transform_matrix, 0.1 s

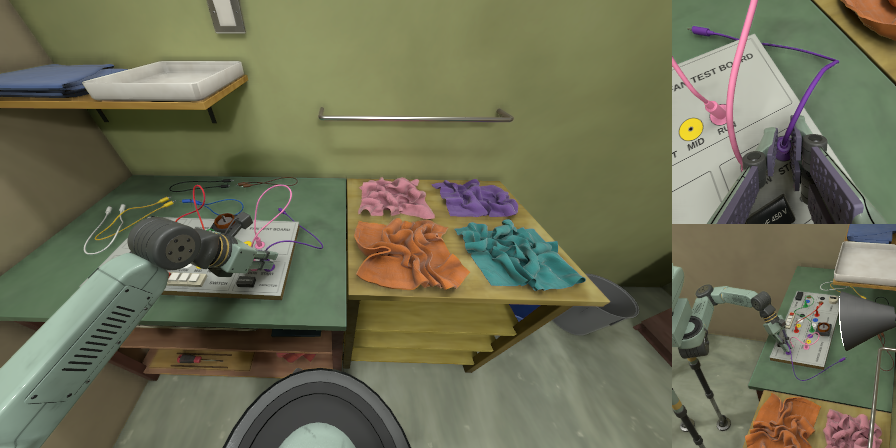R 613 94 64, 44 -41 -80, -68 -73 0, 12. Base. Camera 237 -15 512, 72 -13 -69, -18 -98 0
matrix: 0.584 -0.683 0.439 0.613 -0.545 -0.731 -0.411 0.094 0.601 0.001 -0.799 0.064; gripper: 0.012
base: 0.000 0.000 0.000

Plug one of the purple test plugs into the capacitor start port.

matrix: 0.586 -0.683 0.436 0.613 -0.547 -0.731 -0.409 0.094 0.598 0.001 -0.802 0.057; gripper: 0.003
